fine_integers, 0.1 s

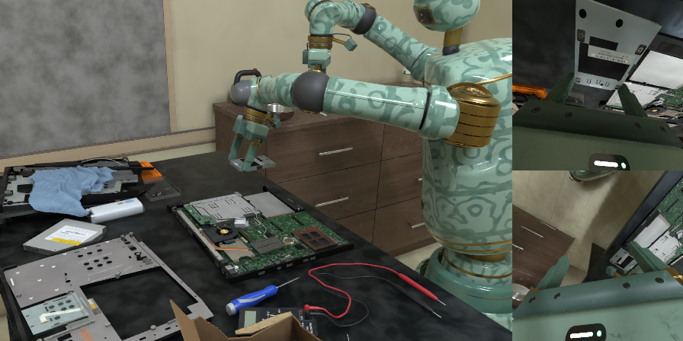R 467 -74 264, 0 0 -100, 0 100 0, 110. L 661 40 80, 27 25 -93, -67 74 0, 80. Camera 288 1239 532, 24 -90 -36, -96 -26 1
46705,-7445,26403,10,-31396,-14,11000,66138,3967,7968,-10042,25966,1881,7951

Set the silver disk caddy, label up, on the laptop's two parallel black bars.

46673,-7388,26422,11,-31406,5,11000,63169,8182,8993,-10094,26017,1929,6951
